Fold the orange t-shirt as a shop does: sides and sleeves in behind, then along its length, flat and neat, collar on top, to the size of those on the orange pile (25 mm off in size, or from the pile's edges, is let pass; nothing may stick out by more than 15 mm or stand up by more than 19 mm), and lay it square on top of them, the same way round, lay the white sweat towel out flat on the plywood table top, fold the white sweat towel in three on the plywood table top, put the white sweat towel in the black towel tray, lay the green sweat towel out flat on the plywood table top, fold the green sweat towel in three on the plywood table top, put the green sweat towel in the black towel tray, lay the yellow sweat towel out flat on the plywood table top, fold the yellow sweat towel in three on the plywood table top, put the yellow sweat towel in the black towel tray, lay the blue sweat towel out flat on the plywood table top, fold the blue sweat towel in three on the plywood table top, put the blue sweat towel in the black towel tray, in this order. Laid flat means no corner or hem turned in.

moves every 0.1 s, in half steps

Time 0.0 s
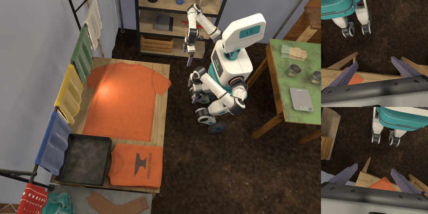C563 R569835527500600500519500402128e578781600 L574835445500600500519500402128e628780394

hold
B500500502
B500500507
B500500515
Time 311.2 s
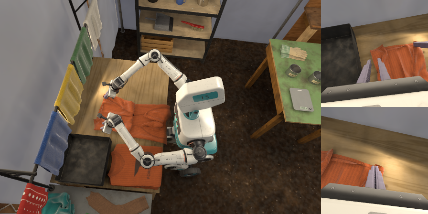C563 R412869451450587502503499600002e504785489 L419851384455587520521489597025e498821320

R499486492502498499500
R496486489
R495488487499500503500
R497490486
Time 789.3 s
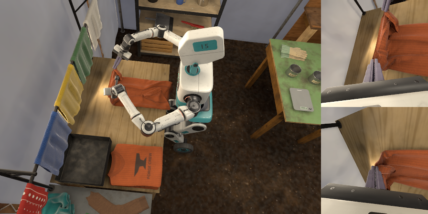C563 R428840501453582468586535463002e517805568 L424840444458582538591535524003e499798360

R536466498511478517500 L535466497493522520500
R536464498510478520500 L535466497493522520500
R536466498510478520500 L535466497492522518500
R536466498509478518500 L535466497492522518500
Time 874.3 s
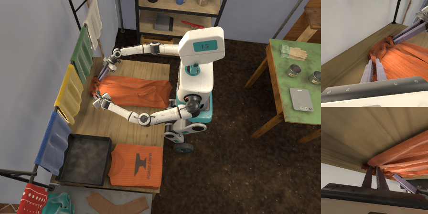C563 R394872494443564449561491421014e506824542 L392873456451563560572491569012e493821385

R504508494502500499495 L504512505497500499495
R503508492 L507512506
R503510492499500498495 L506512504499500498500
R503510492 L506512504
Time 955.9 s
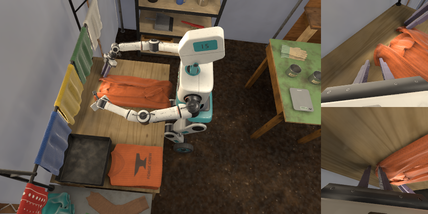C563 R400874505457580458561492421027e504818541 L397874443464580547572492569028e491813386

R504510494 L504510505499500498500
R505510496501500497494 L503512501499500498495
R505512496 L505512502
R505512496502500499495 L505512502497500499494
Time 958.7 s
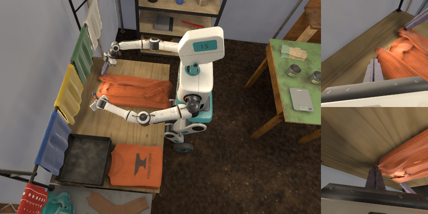C563 R399870506454578458558491419002e504817544 L395870443461578549570491571002e491813383

hold
hold
R500500500
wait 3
R497496503498502501500 L499498496503498501500
R494492507496504501500 L493494494
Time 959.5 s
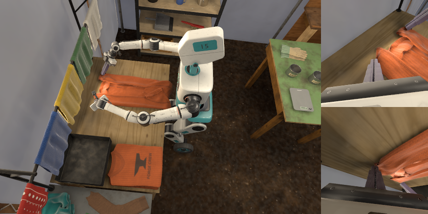C563 R399870506454578458558491419002e505817544 L395870442461578549570490571002e491813383

R491490510494504502500 L490490491504496500500
R490490513493504503500 L488488492507496501500
R488490513493504503500 L487488488507496501500
R487490516493506503500 L484490487507494501500
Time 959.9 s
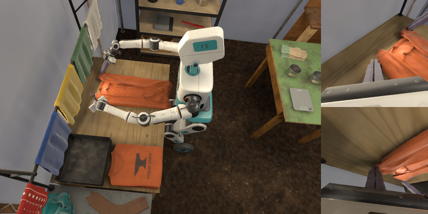C563 R397868509451575455556488418002e505816544 L392868440459575551568488572002e491813383

R486490514493506503500 L483492490507494501500
R485494517494506502500 L485494489508494503500
R484494515494506502500 L485494489507494501500
R486494512495504504500 L485496489507496501500
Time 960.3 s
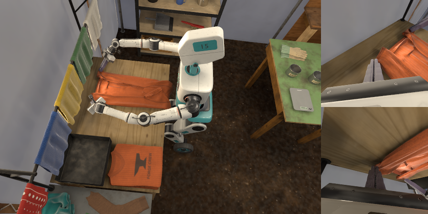C563 R394866512448572454553484417002e504816543 L389867438456572554565485574002e492813383

R487496512495504504500 L486496493505496502500
R489498511496504501500 L489498494503496501500
R494500507 L492498497503498501500
hold
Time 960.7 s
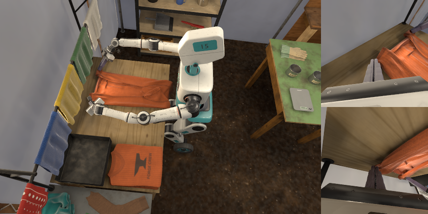C563 R392866514446570453551483416002e503815541 L387866437454570555564483575002e491814385

hold
hold
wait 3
L499498498
hold
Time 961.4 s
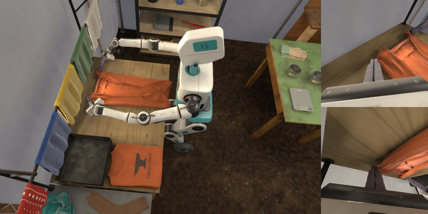C563 R392866514446570453551483416002e503815541 L386866436454569555564483575002e491814385

hold
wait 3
R498506501 L498508501
R496514501501500502500 L496516501498500501500
R494518500 L496520500
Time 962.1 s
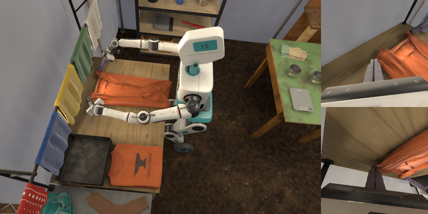C563 R391867514446570453552483416002e503815539 L386867437454569555564483575002e491814386

R494520500503500501500 L496518500496500501500
R495516498 L496518501
R497514497503500503500 L496516501496500501500
R497508497505500502500 L498510505496500501500
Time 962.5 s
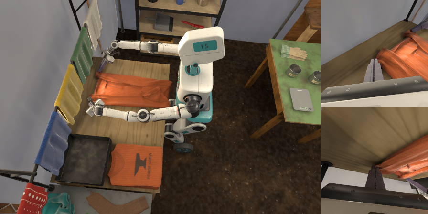C563 R390871513445570454552485416002e502815535 L385871437453570554564485575002e491815390

R497504497506500504500 L498504505495500504500
R497494488509500505500 L499498507493500505500
R500494485509502505500 L500496511492498507500
R501494480509500505500 L502494514492500507500
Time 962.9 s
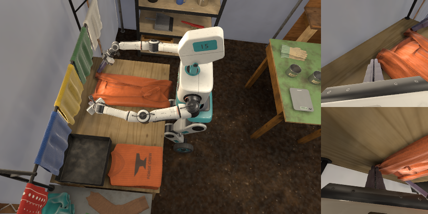C563 R390870511443570458552492415002e504818541 L385871439450571550564492576002e491815387

R501496480509500505500 L503498512493500505500
R501500480506500504500 L501500513495500504500
R502506484503500503500 L503504512497500503500
R500508485 L502506510497500503500
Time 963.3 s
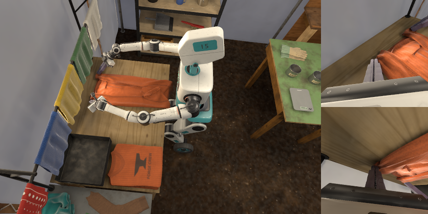C563 R390870507440571461552498415002e505820543 L385871441448571547565497576002e491815385

R499508487503500501500 L501508508497500503500
R500508489503500501500 L503508507
R501508491e501498502 L502508506498500501500
R500504494501500502500 L501504504498500501500
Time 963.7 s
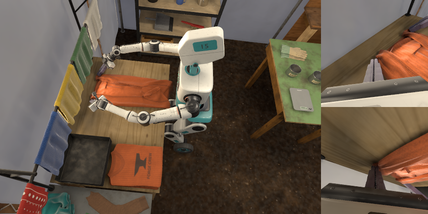C563 R390872505440571462552499415002e505820542 L386873443447571546565499576002e492816385

R499500498
hold
hold
R500500500500500500516 L497500499500500500516
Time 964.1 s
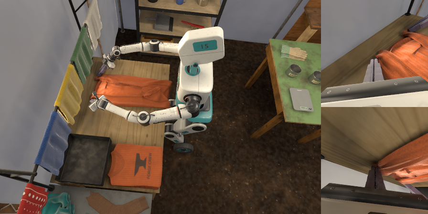C563 R390872504440570462552500415002e505820543 L386873443446571546565500576002e492816385

hold
hold
hold
hold
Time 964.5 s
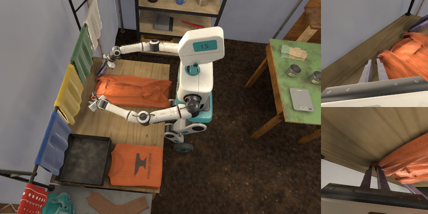C563 R390872504440570462552500415018e505820543 L386873443446571546565500576018e492816385

hold
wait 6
R501490502 L504490499
R506478504 L507478495500500500503
R509470505 L508470493498500501503
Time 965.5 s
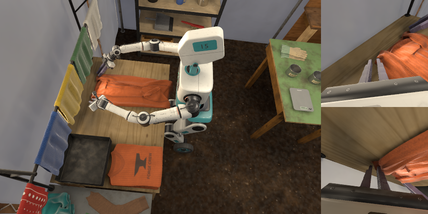C563 R391870505440570462552500415018e505819544 L386870443446571546565500576018e492815383

R512470508502500499512 L510470494500500500513
R515468509 L513468490500500500500
R518468512501500497524 L516470487497500499516
R520468513502500495500 L519470488497500497500
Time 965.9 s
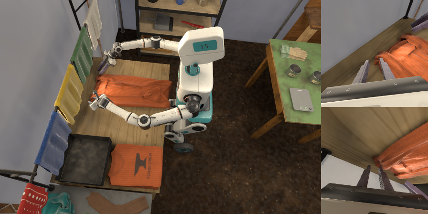C563 R394863507440571463552500415041e507817550 L389864440446571545565501576042e493811377

R522470517502498495512 L522472489499500496511
R525474518 L523476487499500496500
R525478518501500497507 L523478488499500496507
R522482517503500497500 L522482489499500496500
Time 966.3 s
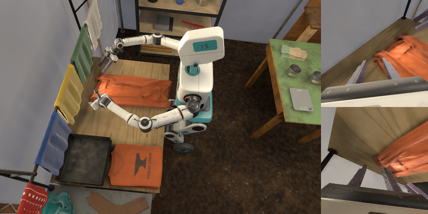C563 R398858510442573464553500415060e510815556 L393859438448573544564500577060e494807371

R519486514 L518490491
R512494508 L509494494
hold
hold
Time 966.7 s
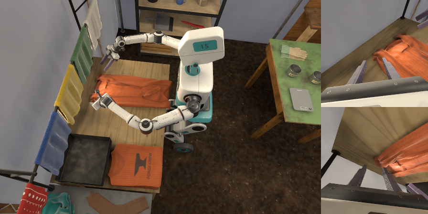C563 R402856513443574465553500415060e512814559 L396857436449574543564500577060e495806368

R500500500
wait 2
R514498497503496497503 L516498502497506497503e502490495
R530496494504492494506 L534496504494510496507e505482485
R542494492506490493500 L543494504492510497500e509488479
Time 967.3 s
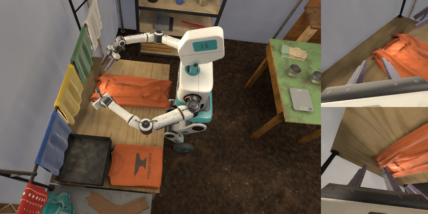C563 R405855512445576464555500417060e512813561 L400856437451576544567501574066e496804367

R544498491506488493510 L545496504491510495505e510494481
R546498490506488493500 L547496505493512494500e508486482
R552500490508486493505e513488521 L551496503493514494504e510486481
R554498489510486492500 L555496504493516492500
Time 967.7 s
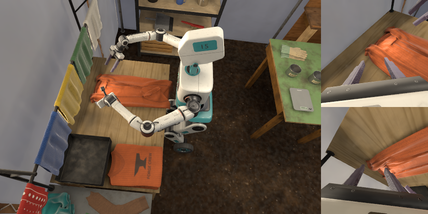C563 R415855510453580464563502422075e515812565 L410855438458580543573502568075e498802362

R556494488510484492505 L556494505491516493505
R560500489509484490500 L561498506491516493500
R562498488509482490506 L563498507491518493506
R564498487509482490500 L564498504490518491500
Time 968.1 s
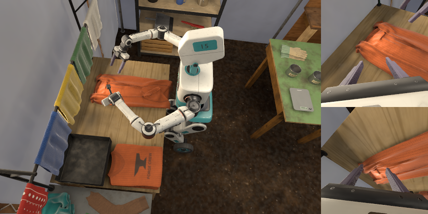C563 R426854508461585465570503429086e518810569 L421855439466584542580503559086e499800359

R566498486508482488505 L567498505490518491506
R566500488510482487500 L569500505488518492500
R568498486511480489506 L571500506488520492506
R569500485511480489500e506484509 L573498505489520489500
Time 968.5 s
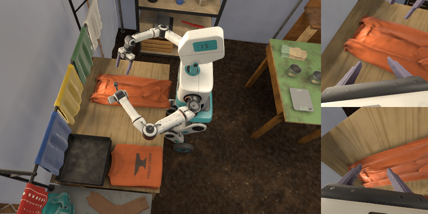C563 R443854505474591467581502441097e520808571 L438854440477589539589503546098e501798356

R572500486511480489505 L573500505489520489505
R574500485511482489500 L572500503488520492500
R574500485510482492505 L575502504490520496504
R576502486510482494500 L578502505490518497500e507488491
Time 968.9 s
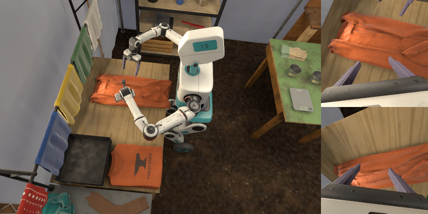C563 R458854502484594471588501453107e521806573 L454854441488593534595501532107e502796355

R580504485511482496504 L581504504490518497504e506486493
R581508482509482496500 L583506503488518496500e503490497
R579510483509482494504 L581510504488518496505e500494500
R578512486509482494500 L580512506490518497500e500496500
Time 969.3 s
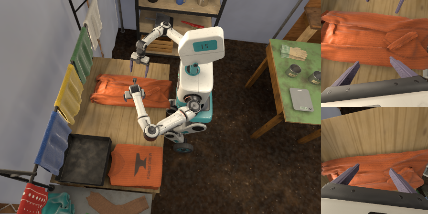C563 R476855498490597477594502465115e524805575 L472855442493596527598502519116e503794354

R576514485509482496504 L579514503492516497503e501492502
R572514486509482496500 L574514502492516497500e498496505
R566514486509484494504 L566514503490516497504
R560516489507484495500 L561518501490516497500
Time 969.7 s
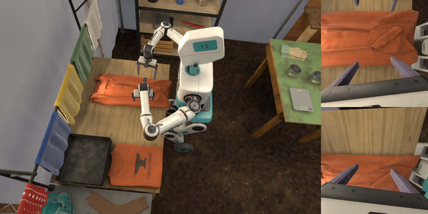C563 R492858495495598483598501478123e524806575 L488858443497598521600502507123e502793355

R555518491507484497503 L555518502492516497503
R546518492507486497500 L548518500493516499500
R538518493507488497500 L539518499493514499500
R531520496506490498500 L532520500493510499500
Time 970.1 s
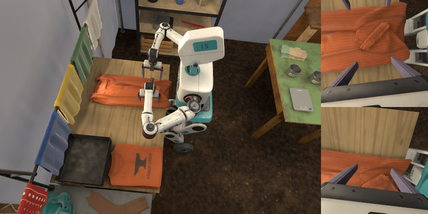C563 R502862494498599488599500488126e522807574 L498862443500599515600501495126e501793357

R526524496504492499500 L526522500495508498500
R523530497 L521530498
R516536498 L516536498
R513538499 L513538499
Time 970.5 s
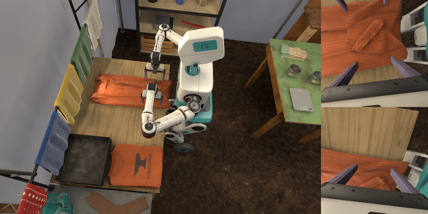C563 R507868493499599489600500492126e522810573 L503869443502599513600500492126e499796359

R509536501 L511536500
R504522500 L506522500
hold
hold
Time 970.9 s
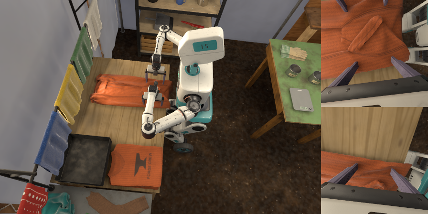C563 R508873493499599489600500492126e523813574 L505874443502599513600500492126e499799359

R500500500
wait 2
R500502500 L500502500
R500504500 L500504500
R500504500 L500506500
R500504500 L500506500
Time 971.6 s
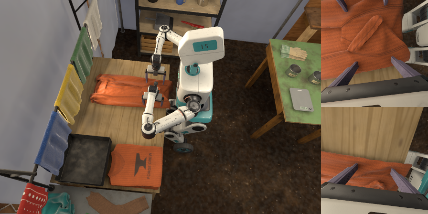C563 R508874493499599489600500492126e523813574 L505875443502599513600500492126e499800359

R499504498
R499504498 L501504502
R500504500
R504502500 L504504500
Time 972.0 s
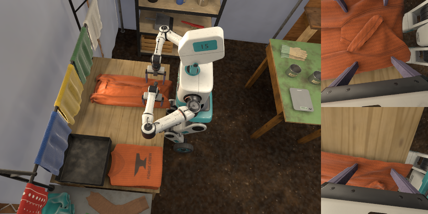C563 R508875493499599489600500492126e523813574 L505875443501599513600500492126e499800359

R509502501 L508504499
R513502499 L514504497
R515502500 L516504496
R513502501 L516504496
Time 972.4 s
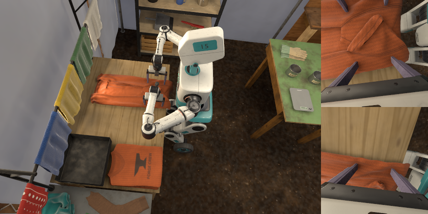C563 R511875493499599489600500492126e524814574 L507875442501599513600500492126e499800359

R513504501 L516504496
R513504501 L516504496
R513502501 L516504496
R513504501 L516504496
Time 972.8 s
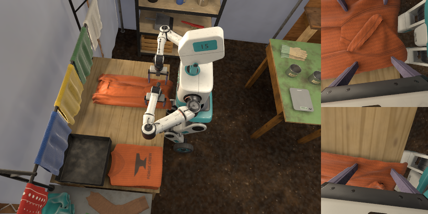C563 R513875493499599489600500492126e524814574 L510875442501599513600500492126e499800359

R513504501 L514506497
R512502502 L511506496
L507504497
hold
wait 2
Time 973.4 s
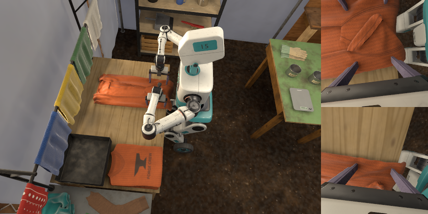C563 R515875493499599489600500492126e525814575 L511875441501599513600500492126e500800358

R498492501502498499497 L501494497499500498497
R498482501502498499492 L501482497499500498492
R498470501 L499472498500498500500
R496464501500500500490 L497466499500498500490
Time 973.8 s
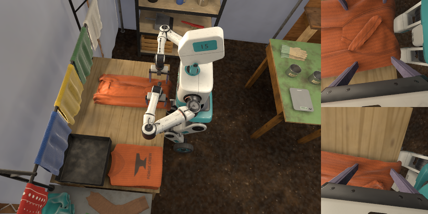C563 R515871493500599490600500493118e524812574 L511872441501599513600500492126e500798358

R496462501500500500496 L497464497
R496464501500500500494 L497464497500500500494
R496468501 L497468499
R498476501 L498474501
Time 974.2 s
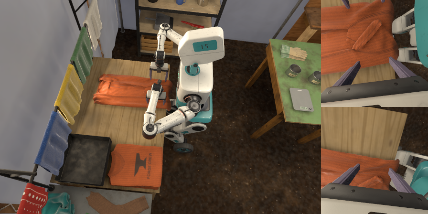C563 R514864494499599490600500493110e523808574 L511864441501599513600500492110e501795357

R498486501 L498486501
hold
R500500500
L500500500
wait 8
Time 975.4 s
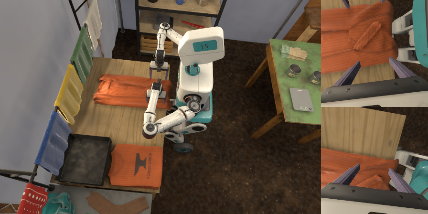C563 R514862494500599490600500493110e523807574 L510862441501599513600500492110e501794357

R489496500500506500497
R480494499500512500500
R473492498498516501500
R471492497498518501500
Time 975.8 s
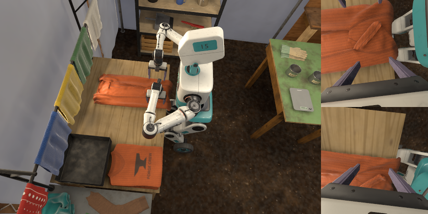C563 R510861494499599490599500485107e522807574 L510862441501599513600500492110e501794357

R469492498498520501493
R467492498498520501488
R465492499498522501500
R465494499499524503495
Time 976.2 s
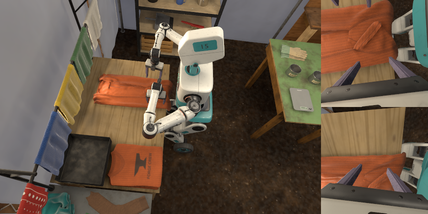C563 R503859493497599489595499470095e521806573 L510862441501599513600500492110e501794357

R462494498499526503500
R460494497496526501494
R458494498496526501500
R458494498499528503495
